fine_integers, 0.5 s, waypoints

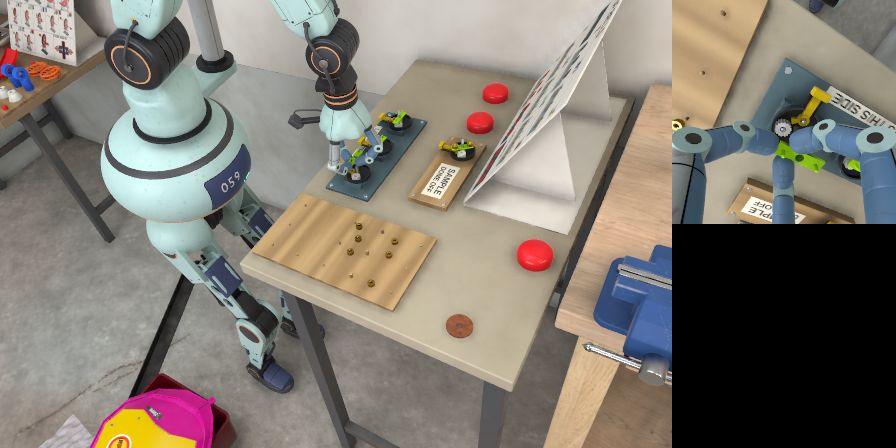R 351 61 52, -1 0 -100, 4 100 0, 12, tips 0 -14 132, 13 7 132, -12 6 132. Base. Camera 820 -603 744, -44 54 -72, 86 49 -16
35065,6149,5194,-699,-31308,3,1175,0,-1366,13193,1273,654,13218,-1202,646,13234,0,0,0

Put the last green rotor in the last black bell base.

35058,6155,4013,-693,-31311,12,783,0,-1354,13165,1000,599,13043,-943,513,13057,0,0,0
